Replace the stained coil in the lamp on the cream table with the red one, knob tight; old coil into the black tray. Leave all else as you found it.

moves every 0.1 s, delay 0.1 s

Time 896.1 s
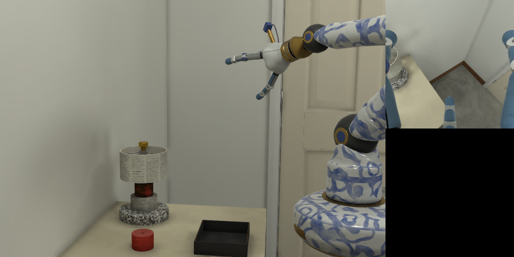C509 R544513619441535573580533550142t500418647i571541647m429541647e631494510

hold
R500497500
R500490500e500491500
R500482500e500482500
R500476501e500477500
R500475500e499478500
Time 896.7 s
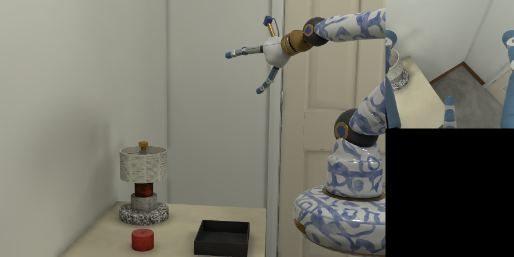C509 R544507619441535573580533550142t500418647i571541647m429541647e631488510

R500476500e500478500
R500478500e500478500
R500484500e501478500
R500492500
hold
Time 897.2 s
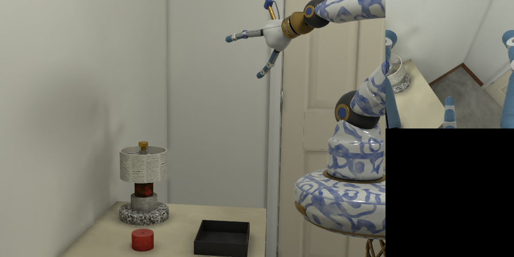C509 R544497619441535573580533550142t500418647i571541647m429541647e632477510

hold
hold
hold
B500500499
B501500493
B502500481
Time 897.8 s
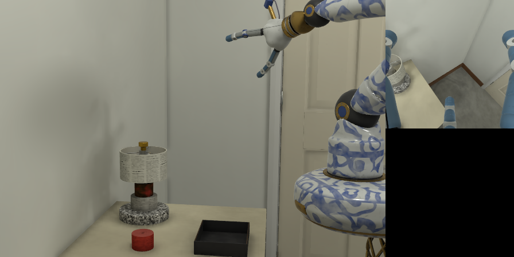C509 R544497619442535573581533549142t500418647i571541647m429541647e631478510

B504499466
B505499452
B506499442
B507499433
B508499427
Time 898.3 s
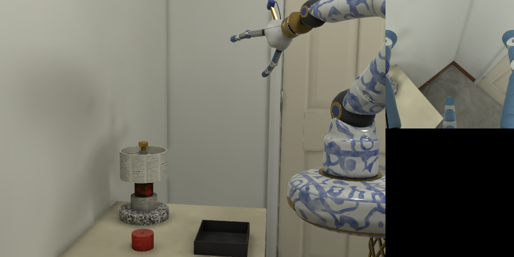C509 R552497632456535583588533534142t500418647i571541647m429541647e617478509

B508498424
B508498424
R500500501 B508499427
B507499433
B506499442
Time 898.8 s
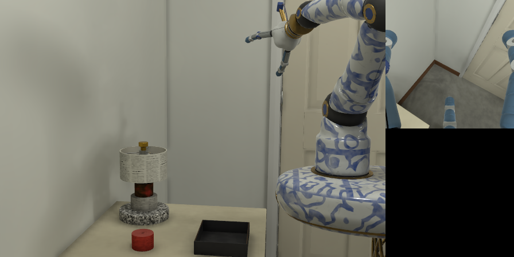C509 R566497648479535591594533509142t500418647i571541647m429541647e598477513

B505499453
B504499465
B502500480
hold
hold
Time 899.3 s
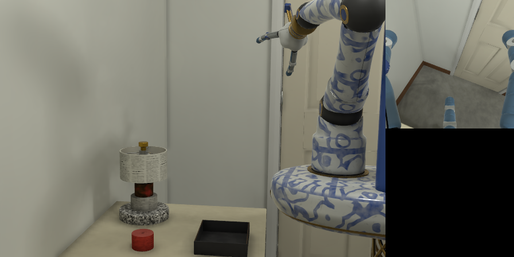C509 R574497654489535593594533499142t500418647i571541647m429541647e590477515

hold
hold
R499500500
R495502500499499500500
R485506500496498500500
